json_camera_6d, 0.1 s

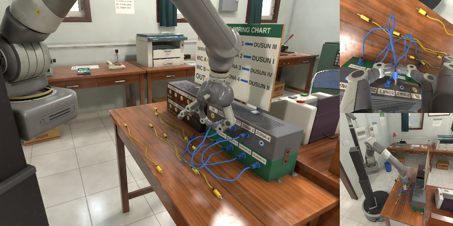R 145 48 787, -3 87 49, -73 -35 59, 1, tips 0 -16 158, 30 118 163, 0 9 159, -30 112 166. Base. Camera 494, 0 -93 -37
{"arm": {"position": [0.145, 0.048, 0.787], "rotation": [-0.685, 0.344, -0.642, -0.728, -0.354, 0.587], "gripper": 0.001, "thumb": [0.000, -0.016, 0.158], "index": [0.030, 0.118, 0.163], "middle": [0.000, 0.009, 0.159], "ring": [-0.030, 0.112, 0.166]}, "base": [0.000, 0.000, 0.000]}

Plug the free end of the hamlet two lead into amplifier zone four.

{"arm": {"position": [0.173, 0.068, 0.739], "rotation": [-0.782, 0.293, -0.549, -0.622, -0.396, 0.675], "gripper": 0.000, "thumb": [0.000, -0.013, 0.156], "index": [0.030, 0.119, 0.163], "middle": [0.000, 0.005, 0.157], "ring": [-0.030, 0.112, 0.166]}, "base": [0.000, 0.000, 0.000]}
